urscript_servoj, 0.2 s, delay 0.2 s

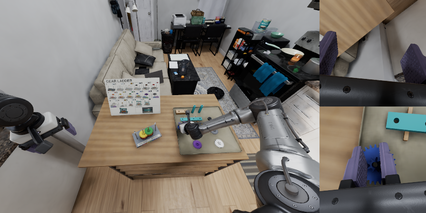R joints 53 75 -100 118 1 -58 -73, 423 -434 65, 66 -26 -71, -36 -93 1, 21. L joints 96 29 -86 85 95 -97 56, 585 137 376, 0 0 -100, 0 100 0, 94. Torso joints 465. Base. Head -40 50. Camera 219 -50 751, 49 -41 -77, -64 -77 0
servoj([0.9281, 1.3065, -1.7505, 2.0625, 0.0202, -1.0156, -1.2715]) # right
rq_move(197) # right
servoj([1.6827, 0.5046, -1.5033, 1.4791, 1.6583, -1.7004, 0.9842]) # left
rq_move(0) # left
set_torso([0.465])
set_base([0.000, 0.000, 0.0000])
set_head([-0.6971, 0.8725])

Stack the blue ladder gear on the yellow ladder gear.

servoj([0.9843, 1.1900, -1.6969, 2.1599, 0.1315, -1.2214, -1.3420]) # right
rq_move(254) # right
set_base([0.000, 0.000, 0.0001])
set_head([-0.6957, 0.8724])
